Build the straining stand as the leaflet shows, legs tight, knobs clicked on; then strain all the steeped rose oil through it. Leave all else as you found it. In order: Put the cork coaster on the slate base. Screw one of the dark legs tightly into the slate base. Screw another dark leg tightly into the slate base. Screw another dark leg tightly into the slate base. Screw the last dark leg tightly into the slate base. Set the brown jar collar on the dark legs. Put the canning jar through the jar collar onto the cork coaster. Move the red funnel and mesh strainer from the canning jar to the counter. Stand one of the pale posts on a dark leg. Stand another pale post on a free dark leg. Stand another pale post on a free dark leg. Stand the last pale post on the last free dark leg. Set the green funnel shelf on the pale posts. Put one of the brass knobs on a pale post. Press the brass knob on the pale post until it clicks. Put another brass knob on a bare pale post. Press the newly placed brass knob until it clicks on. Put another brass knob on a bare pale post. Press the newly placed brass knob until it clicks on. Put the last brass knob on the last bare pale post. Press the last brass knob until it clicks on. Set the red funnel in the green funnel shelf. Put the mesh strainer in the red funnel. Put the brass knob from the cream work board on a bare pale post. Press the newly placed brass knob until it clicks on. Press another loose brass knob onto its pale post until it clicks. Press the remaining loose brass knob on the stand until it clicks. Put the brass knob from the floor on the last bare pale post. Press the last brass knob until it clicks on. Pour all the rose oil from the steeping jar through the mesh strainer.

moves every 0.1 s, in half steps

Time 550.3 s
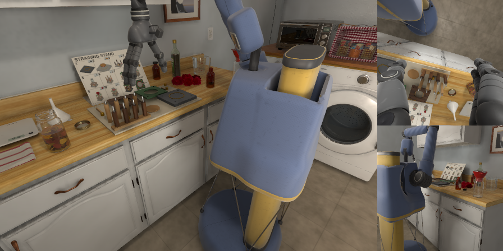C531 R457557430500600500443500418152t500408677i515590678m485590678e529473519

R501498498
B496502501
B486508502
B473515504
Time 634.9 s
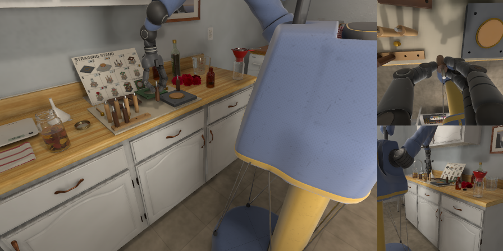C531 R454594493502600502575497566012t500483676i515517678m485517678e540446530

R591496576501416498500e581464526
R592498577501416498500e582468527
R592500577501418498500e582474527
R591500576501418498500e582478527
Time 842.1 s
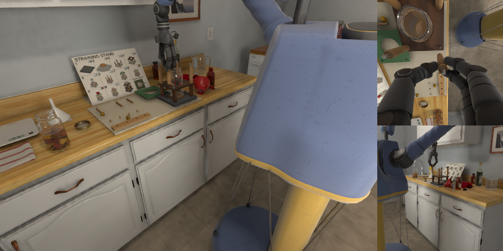C531 R467570510504600495560494420008t500485676i515517677m485513677e559463567

R531482516e540472493
R518488506e517488500
Re503500502
hold
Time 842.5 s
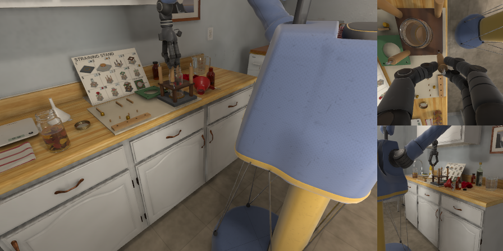C531 R471569511504600495560494420008t500485676i515517677m485513677e564459566

hold
hold
Ri500485494
hold
R499496494
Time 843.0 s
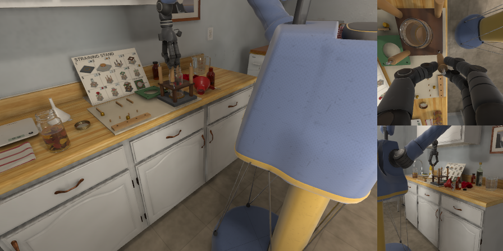C531 R471569511505600496560494420008t500485676i515517677m485513677e564459566

hold
hold
hold
hold
hold
R501498496
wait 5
R501498498
hold
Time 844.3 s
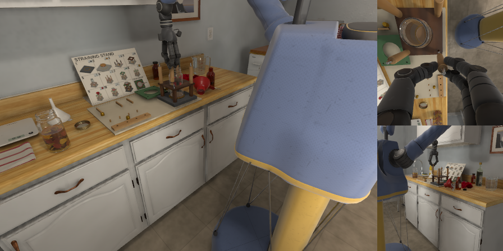C531 R470569511505600496560494420008t500485676i515517677m485513677e564459566

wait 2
R501500498
R503504500
R504506501
R504508501
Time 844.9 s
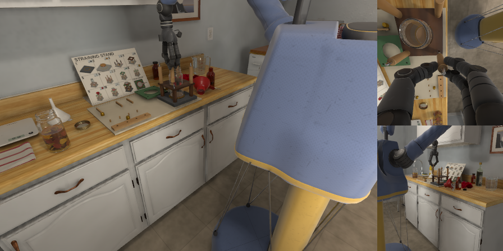C531 R471570512505600496560494420008t500485676i515517677m485513677e564460567

R505508504501500498500
R505508504
R504508501
R504508498
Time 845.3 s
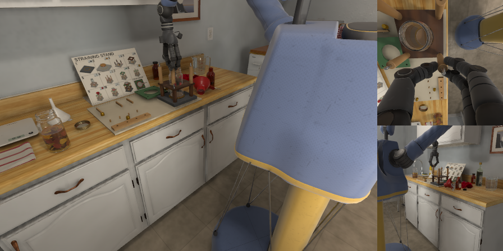C531 R472572513505600496560494420008t500485676i515517677m485513677e564461567

R502508497
R502510497
R500510497
R500510497
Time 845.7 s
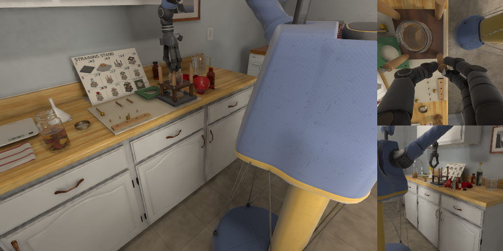C531 R472575513505600496560494420008t500485676i515517677m485513677e563462568

R501508496
R502508497
R501508498
R500510497
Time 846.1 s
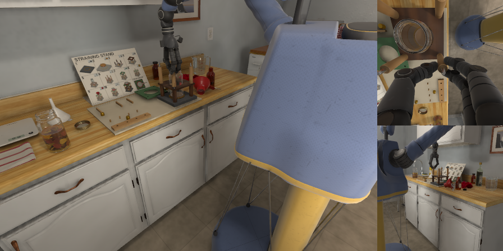C531 R472577513505600496560494420007t500485676i515517677m485513677e562463569

R501510496
R501510496
R501510498e496504502
R501510498
